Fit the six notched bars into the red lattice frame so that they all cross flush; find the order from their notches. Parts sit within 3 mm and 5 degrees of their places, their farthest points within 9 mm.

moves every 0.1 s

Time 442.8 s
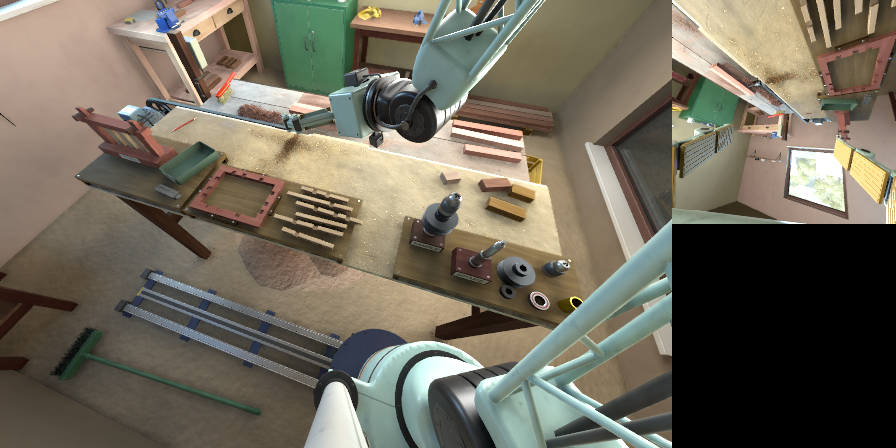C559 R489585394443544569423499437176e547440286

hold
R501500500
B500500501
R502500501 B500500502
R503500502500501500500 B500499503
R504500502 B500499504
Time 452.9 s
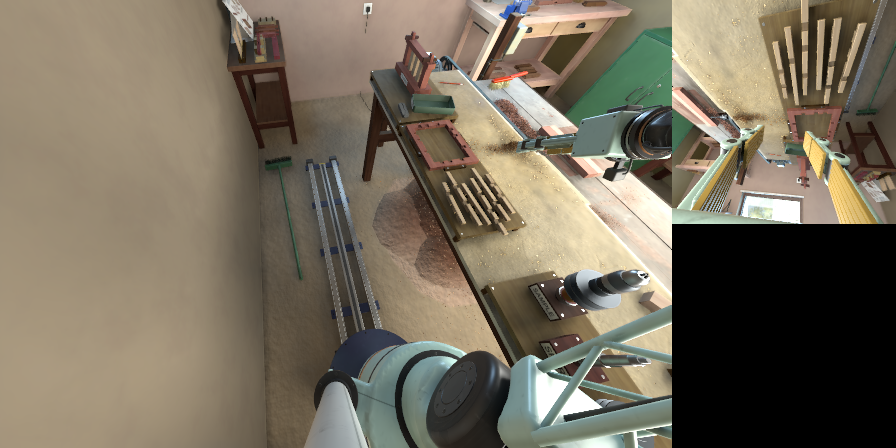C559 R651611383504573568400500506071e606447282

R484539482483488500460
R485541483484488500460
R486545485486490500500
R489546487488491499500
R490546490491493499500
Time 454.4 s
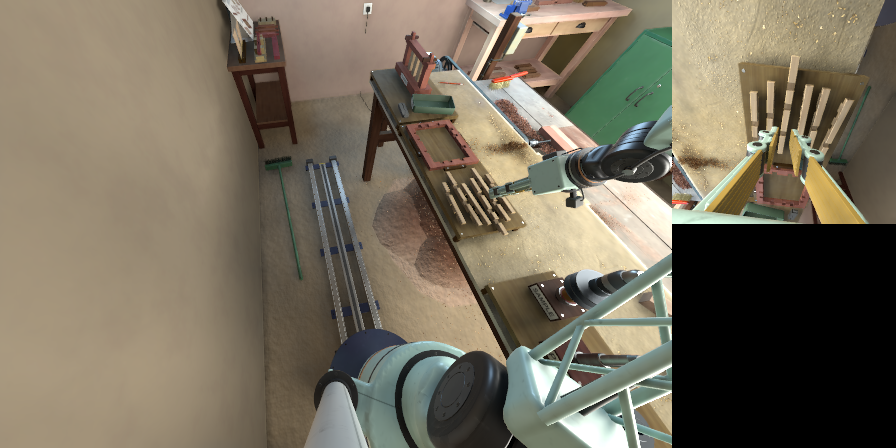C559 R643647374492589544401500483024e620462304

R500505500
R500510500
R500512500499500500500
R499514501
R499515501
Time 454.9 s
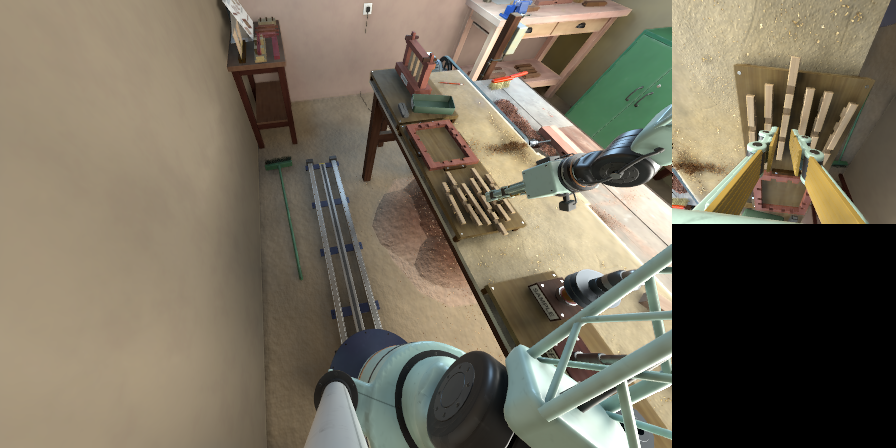C559 R642653374492590543401500483024e623465307

R500515500
R501514499
R500513500
R500511500
R500507500
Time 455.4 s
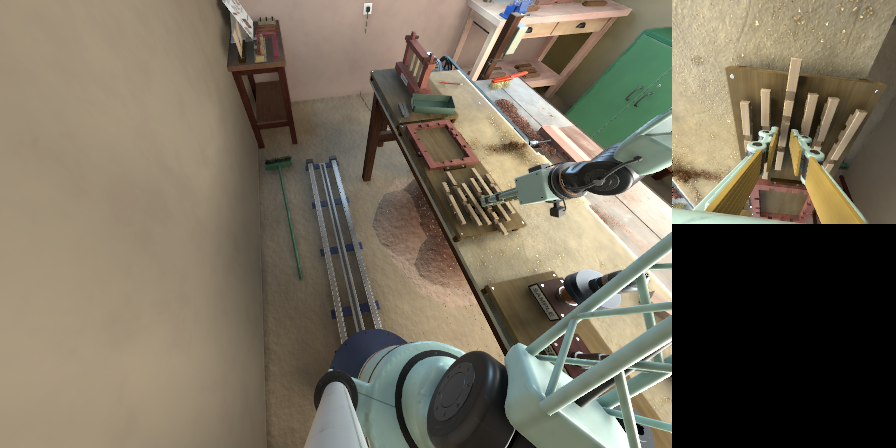C559 R643659374492590543401500483024e627470312

R500504500
R500502500
hold
hold
R500500500500500499476
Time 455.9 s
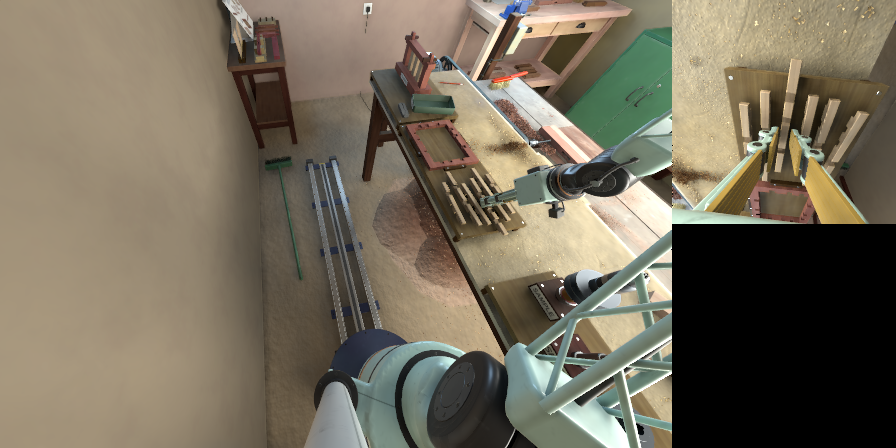C559 R643660374493590543401500483024e627471312

hold
hold
hold
hold
hold
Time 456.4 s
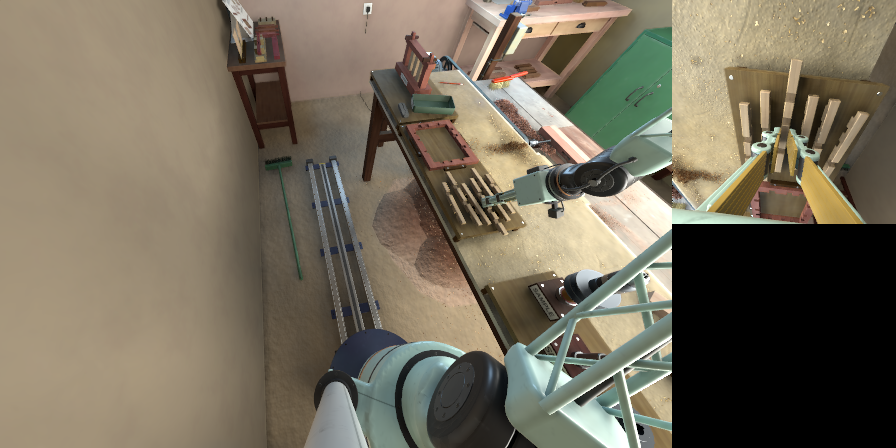C559 R643660374493590543401501483013e627471313

hold
hold
R500495500
R500489500
R499480500
R499474502500498501500
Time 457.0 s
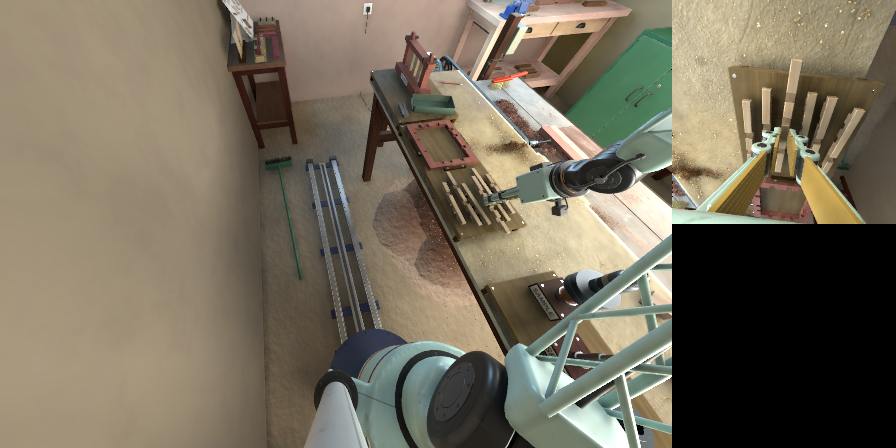C559 R642656374493590543401501483013e624468310

R497474505500495501500
R497481509500491501500
R495491513500486501500
R493497516500483501500
R492499518500481501500
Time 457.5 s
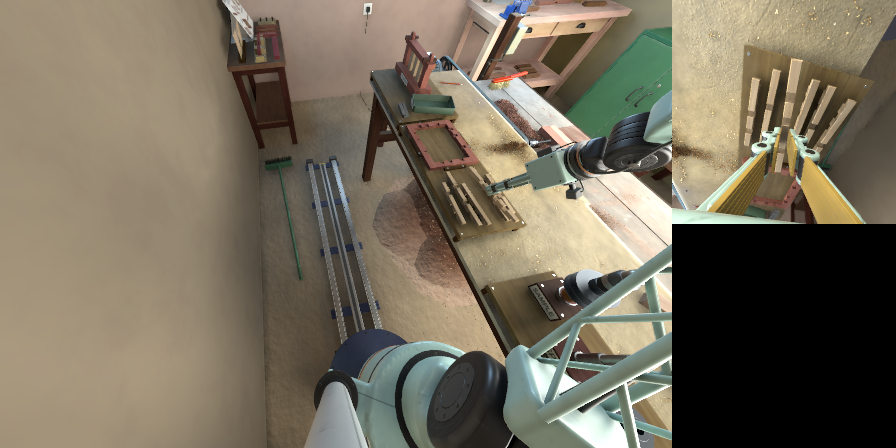C559 R640648379485590540406500465013e621464307

R492500518500480501500
R492500517500480502500
R492500518501480502500
R492500518501481501500
R492500518501481501500
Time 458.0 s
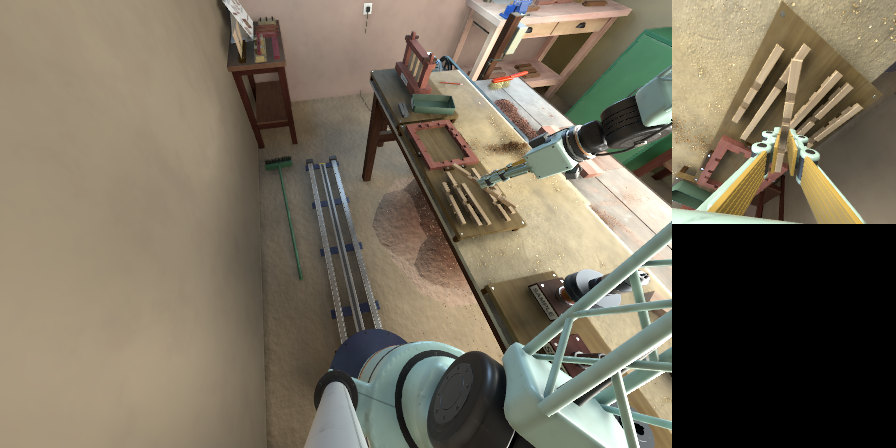C559 R636648388470590531425497434013e624470315

R492500518500481501500
R492500519500480501500
R491499519500480501500
R491501518500481501500
R492500518500481500500
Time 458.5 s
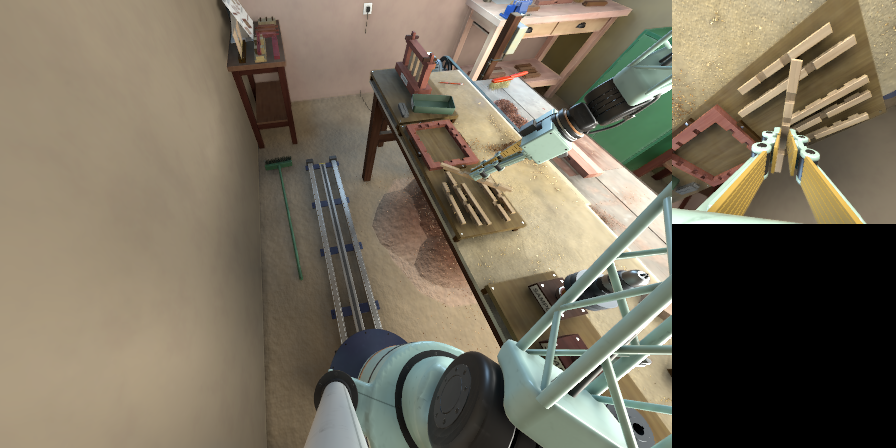C559 R632648398460590517453495412013e624478325

R492500518500481500500
R492500518500481501500
R492501518500481501500
R492501518500481501500
R492500518500481500500
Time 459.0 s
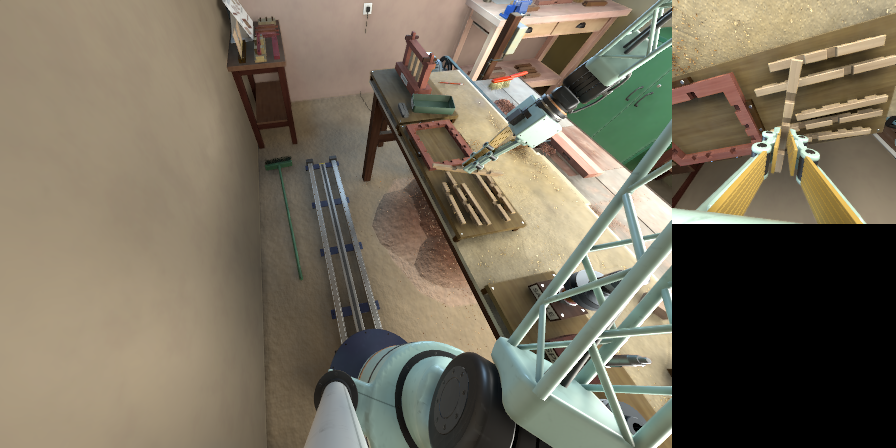C559 R627648407456590500487494401013e622487337

R492500518500481500500
R492500518500480500500
R492501518499480500500
R492501518499481500500
R492501518499481500500
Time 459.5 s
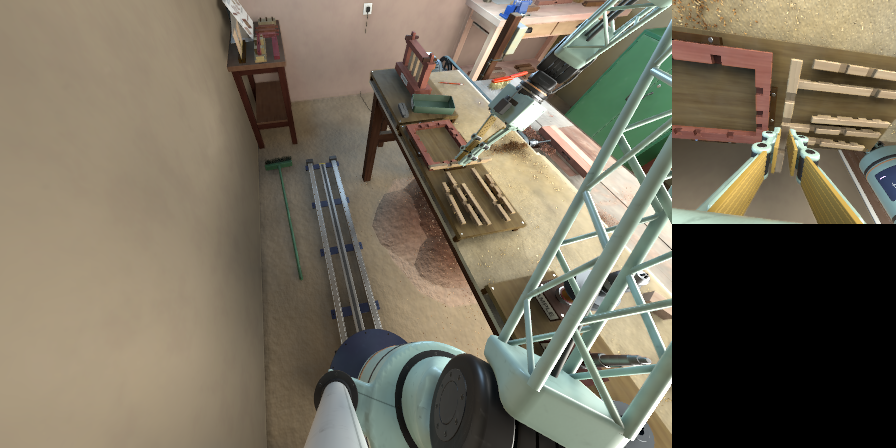C559 R623647416459590483523492403013e617497349

R492500517500481500500
R492501518500481500500
R492501518500481499500
R492501519500480499500
R491500518499480499500
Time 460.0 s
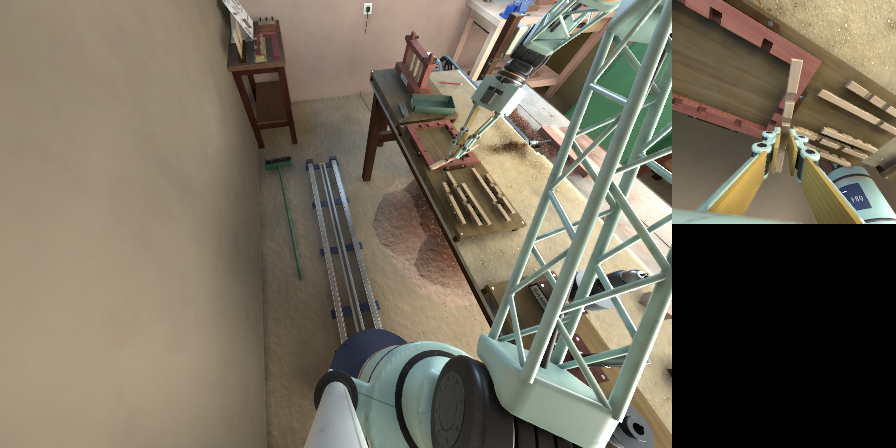C559 R619647426468589469555492417013e609508360

R492500518499480499500
R492501518499481499500
R493501518500481499500
R492501518500480499500
R492500518500480499500
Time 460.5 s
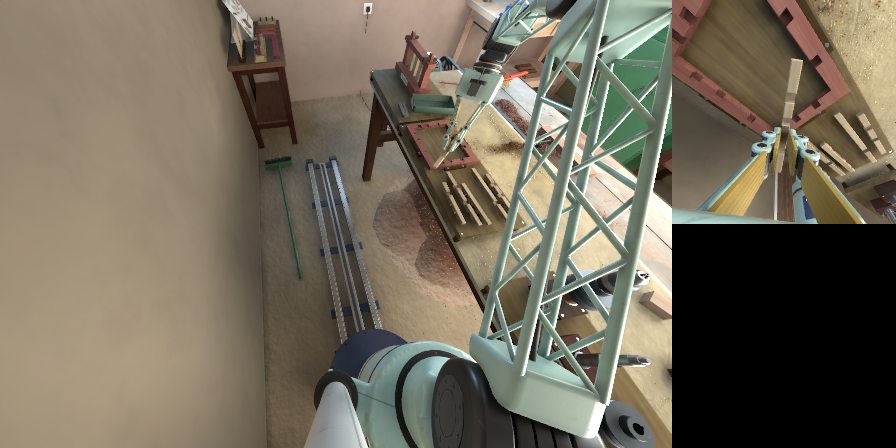C559 R615647435482589459581490442013e600518369

R492501518500480499500
R492501518500480499500
R492500518500480499500
R492501518500480498500
R493501518500481498500
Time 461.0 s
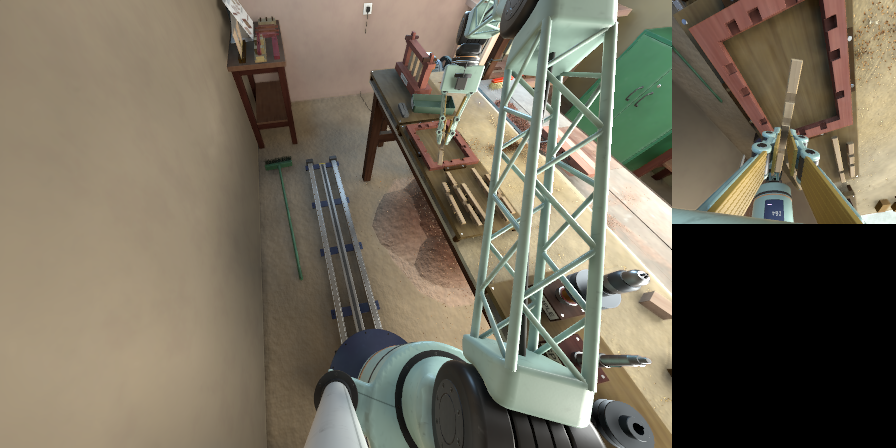C559 R611648445498589455596489475013e589527376

R492500518500480498500
R493500518500480499500
R492500517500481499500
R494501516501483498500
R494505513501486498500
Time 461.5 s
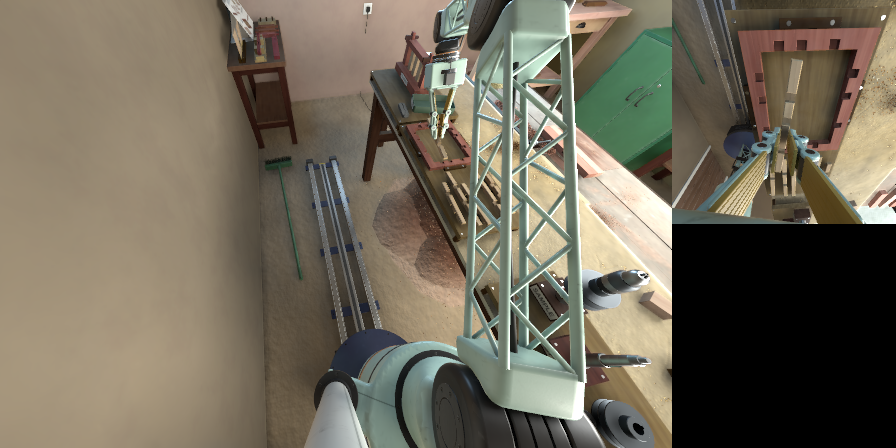C559 R608648454515589456599487508013e579532381

R496508510501489499500
R498513507501493500500
R498516504501496500500
R499513502
R499508500
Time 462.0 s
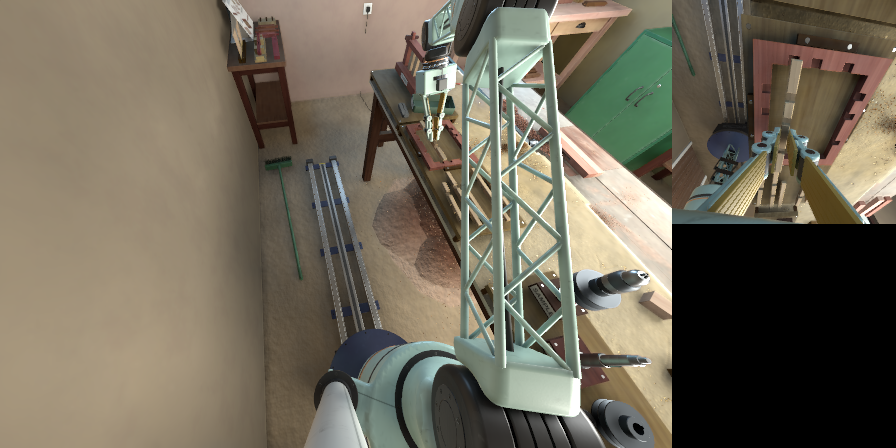C559 R606654457521589459597486520013e575535382

R500503499
hold
hold
R500500502
R500501503
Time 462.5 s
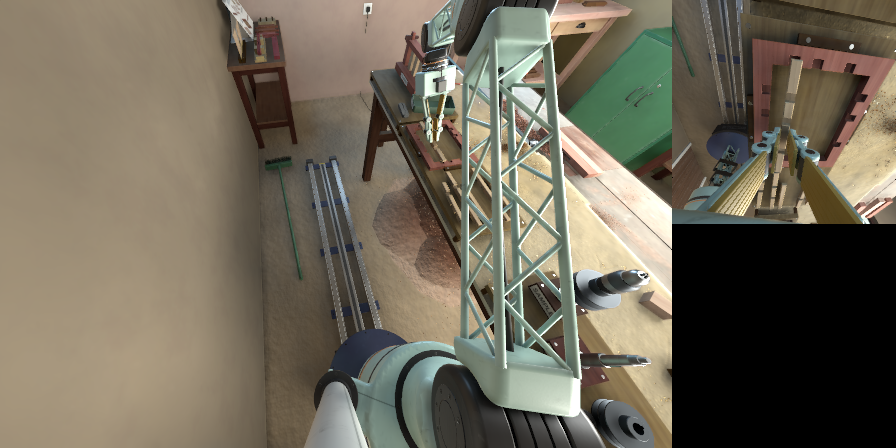C559 R606655457521589460597486520013e575535382

R500503502
R500505500
R500506500
R500506500
R500505500
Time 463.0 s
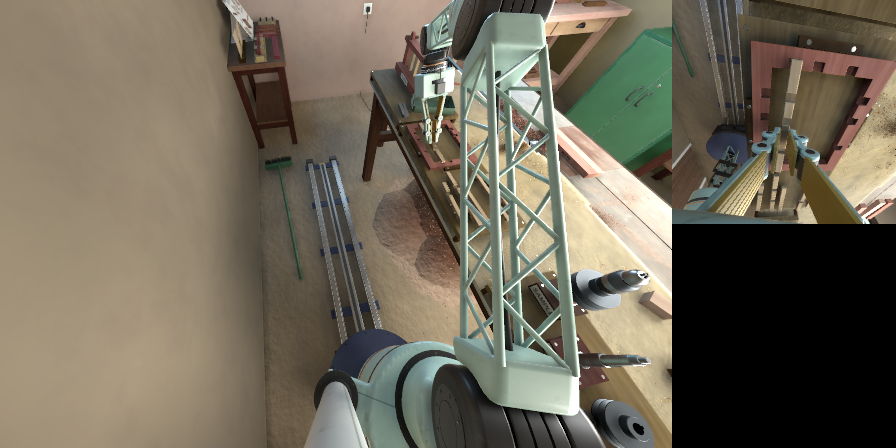C559 R606657458521589460597486520013e575537383

R500504500
R499503500500499501500
hold
R500502500499500504500
R501503500499500507500
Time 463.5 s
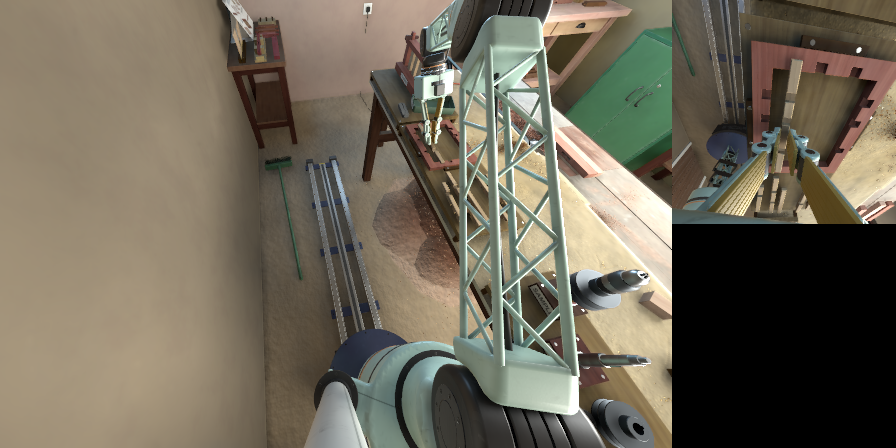C559 R606659458520589459597488521013e576539384

R503504500499500510500
R503504500498500509500
R503504501499500506500
hold
hold
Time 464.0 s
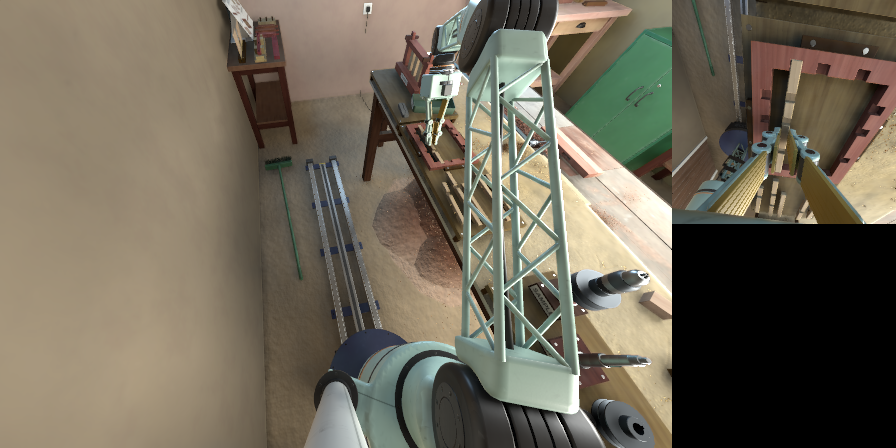C559 R607660458508590457598501521013e582544384

hold
R500501500500500500510
R500501500500500500508
hold
hold
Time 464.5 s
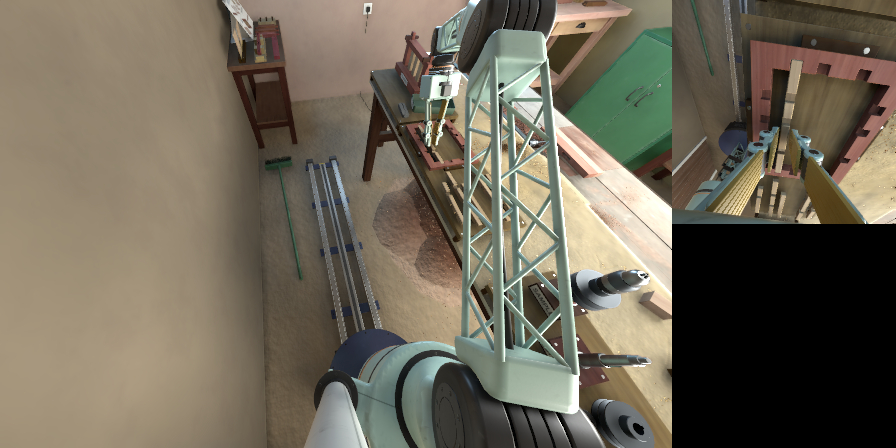C559 R607661458509590457598500521021e582544384

R500499500
R500495500
R500490500
R501480498
R504474495502501500503
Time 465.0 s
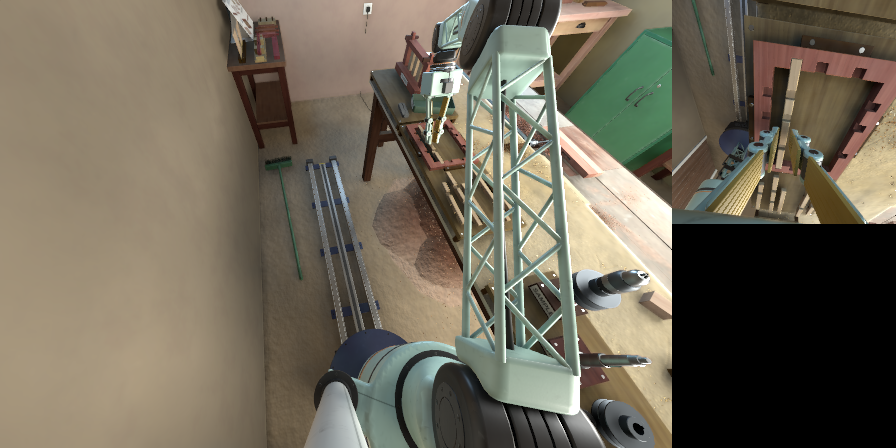C559 R607656457509590457598500521021e582541383

R509473488505501501500
R515477480507500502500
R521485473510500503500
R524492469512501503500
R526496465514501503500
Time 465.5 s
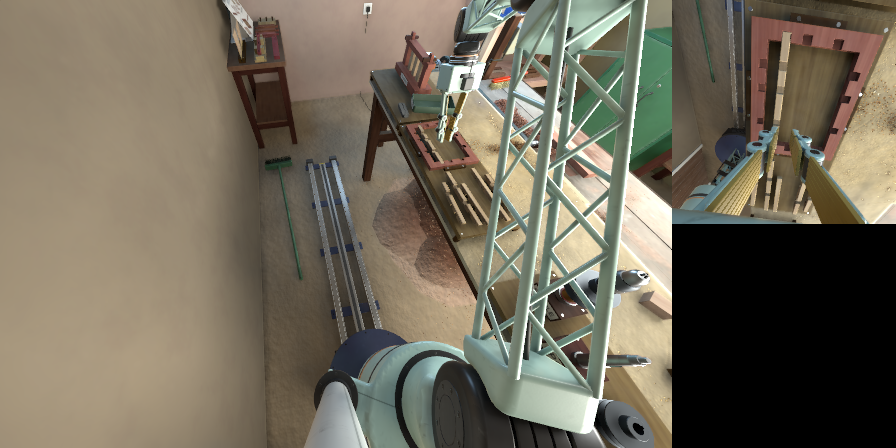C559 R615647447506595470598500520024e588512369

R528498463515501503500
R530497460516500503500
R531498458516500504500
R532499457516501504500
R533499457516501504500
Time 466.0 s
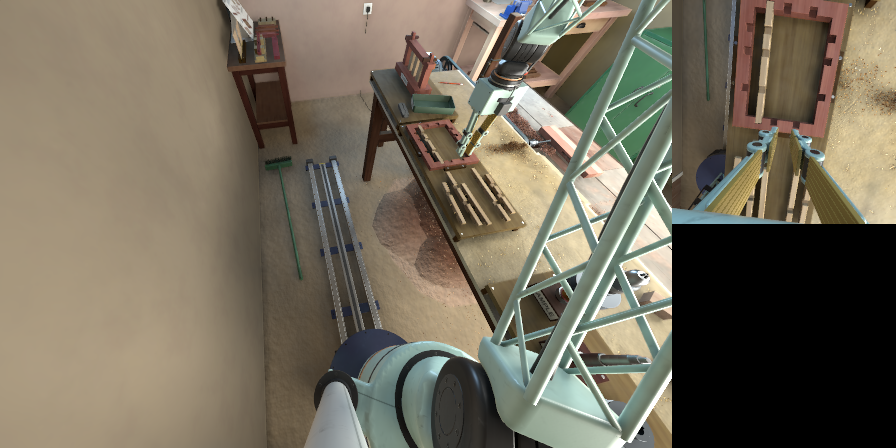C559 R631647426500600498598500519024e600484344

R531498458515501503500
R529499462514500503500
R527499465513500503500
R524500469511500502500
R520500473509501502500
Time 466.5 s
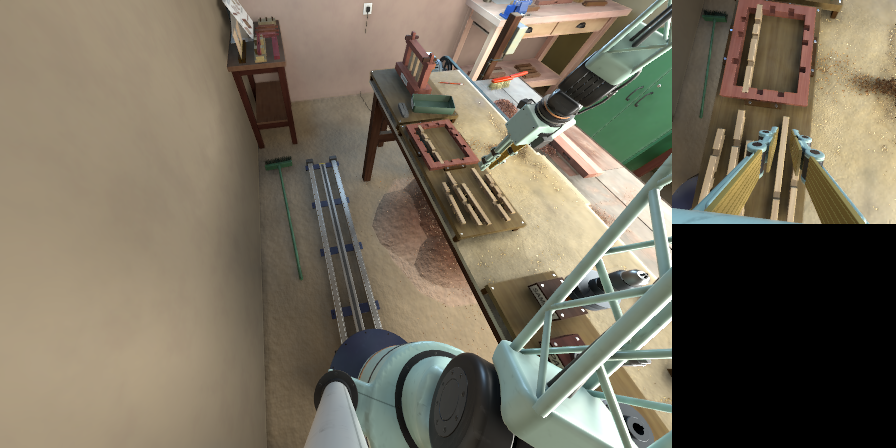C559 R646647406495597525598500519024e613471324

R517500477508500502500
R517500477508500502500
R516500478508500502500
R515500480507500501500
R514504484506500501500
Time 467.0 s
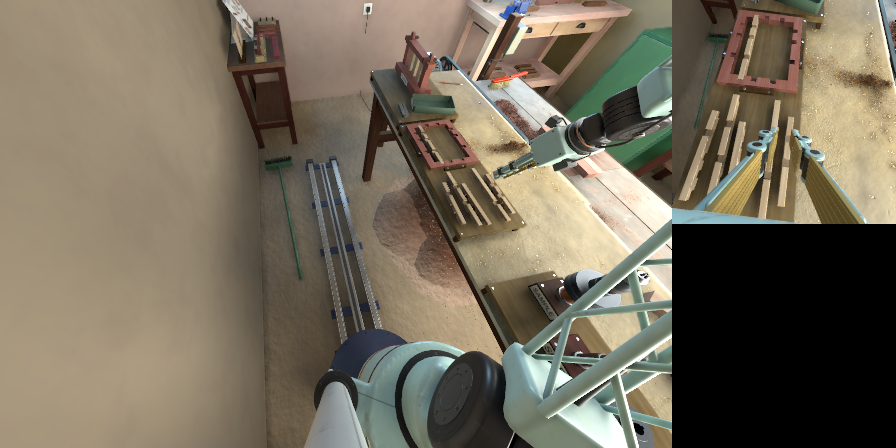C559 R655647394493592539598500518024e622468313

R511508486505500501500
R508514490503500501500
R504516494502500500500
R501515497501500500500
R500511499
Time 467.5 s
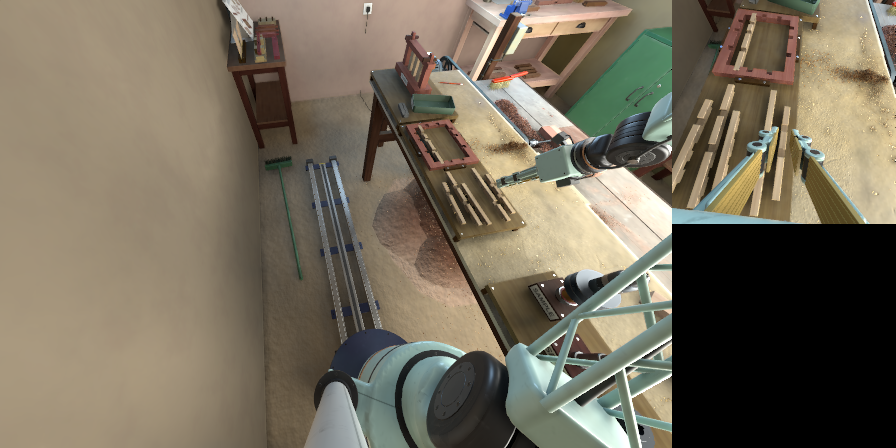C559 R658653390492589545598500518024e630472312

R500505499
hold
hold
hold
hold
R500502501
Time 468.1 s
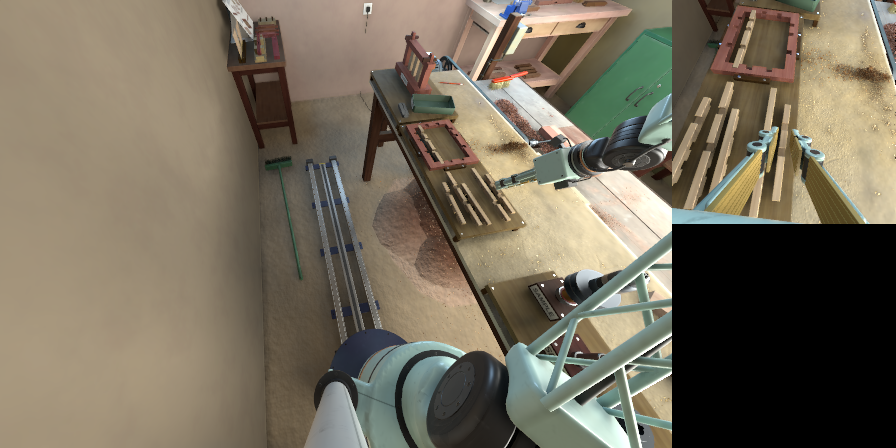C559 R658654390492589545598500518024e630473313

R500504501
R500508500
R500510500
R500511500
R500510500
